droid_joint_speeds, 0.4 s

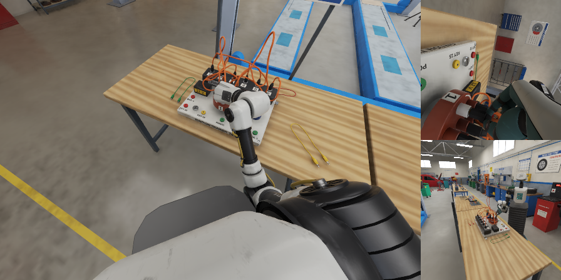R joints 13 8 130 15 -71 -73, 534 -255 155, 75 -43 -50, 51 86 1, 0, tips 13 39 123, 16 59 126, 6 45 63, -10 43 56, -22 41 51. Torso joints 295. Base. Head -19 55. Camera 90 -24 578, 48 -19 -86, -33 -94 2

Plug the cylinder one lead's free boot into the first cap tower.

[0.00, 0.03, -0.01, 0.03, -0.03, 0.03, 1.00, 0.000, 0.000, 0.000, 0.000, 0.000, 0.000, 0.000, 0.000, 0.000, 0.000, 0.000, 0.000, 0.000, 0.000, 0.000, 0.000, 0.000, 0.000, 0.000, 0.00, 0.00]
